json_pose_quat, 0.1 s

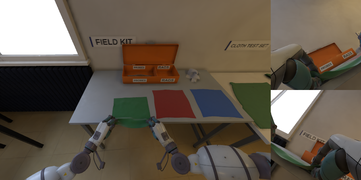R 495 -91 841, 74 37 -57, 53 22 82, 0, tips 21 52 152, 31 67 153, 6 64 154. L 499 138 842, 74 -37 -56, -52 20 -83, 0, tips 24 -53 151, 29 -70 154, 6 -67 153. Base. Head 0 45. Camera 196 0 1448, 71 0 -71, 0 -100 0
{"right": {"position": [0.495, -0.091, 0.841], "rotation": [0.236, 0.481, 0.743, 0.401], "gripper": 0.000, "thumb": [0.021, 0.052, 0.152], "index": [0.031, 0.067, 0.153], "middle": [0.006, 0.064, 0.154]}, "left": {"position": [0.499, 0.138, 0.842], "rotation": [0.236, -0.484, 0.738, -0.408], "gripper": 0.000, "thumb": [0.024, -0.053, 0.151], "index": [0.029, -0.070, 0.154], "middle": [0.006, -0.067, 0.153]}, "base": [0.000, 0.000, 0.000], "head": [0.001, 0.786]}

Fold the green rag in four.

{"right": {"position": [0.498, -0.091, 0.851], "rotation": [0.195, 0.498, 0.757, 0.376], "thumb": [0.024, 0.071, 0.144], "index": [0.030, 0.055, 0.149], "middle": [0.006, 0.056, 0.150]}, "left": {"position": [0.501, 0.139, 0.853], "rotation": [0.197, -0.505, 0.749, -0.382], "thumb": [0.024, -0.066, 0.146], "index": [0.029, -0.060, 0.150], "middle": [0.006, -0.063, 0.151]}}
